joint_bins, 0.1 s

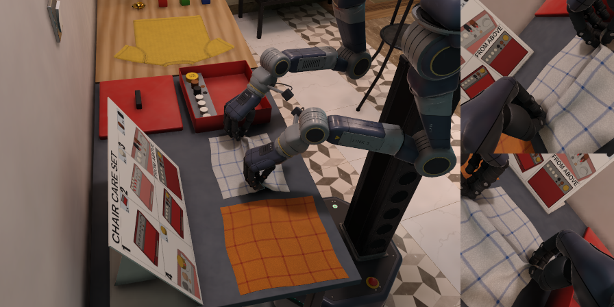R joints 3 -12 -20 110 0 -61 -7, 390 -79 810, 3 0 -100, 93 37 3, 0, tips 17 41 122, 23 56 126, 4 56 125, -12 50 122, -27 51 109. L joints -7 -15 -9 113 -2 -59 -1, 382 104 809, 3 0 -100, -96 27 -3, 0, tips 13 -35 123, 20 -42 123, 3 -45 124, -13 -47 122, -28 -49 109. Torso joints 615. Base. Camera 631 850 1633, -16 -71 -69, -98 20 3

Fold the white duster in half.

128 129 128 132 128 123 129 0 128 128 128 128 128 128 128 128 128 128 128 128 128 128 128 128 129 128 132 128 124 128 0 128 128 128 128 128 128 128 128 128 128 128 128 128 128 128 128 128 128 128
